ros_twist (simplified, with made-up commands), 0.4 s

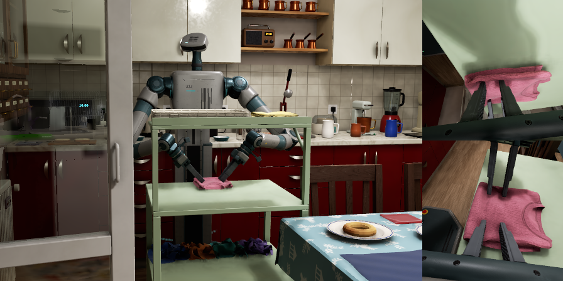R 497 -54 826, 0 67 -74, 100 0 0, 30. L 497 54 826, 0 -64 -77, 100 0 0, 30. Base. Camera 2793 -467 1301, -97 20 -12, 20 98 1

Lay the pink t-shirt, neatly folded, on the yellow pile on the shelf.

right_twist: {linear: {x: -0.064, y: -0.001, z: -0.001}, angular: {x: -0.02, y: 0.00, z: -0.01}}
right_gripper: {position: 0.030}
left_twist: {linear: {x: -0.064, y: -0.001, z: 0.000}, angular: {x: 0.00, y: 0.00, z: 0.00}}
left_gripper: {position: 0.030}
cmd_vel: {linear: {x: 0.000, y: 0.000}, angular: {z: 0.000}}
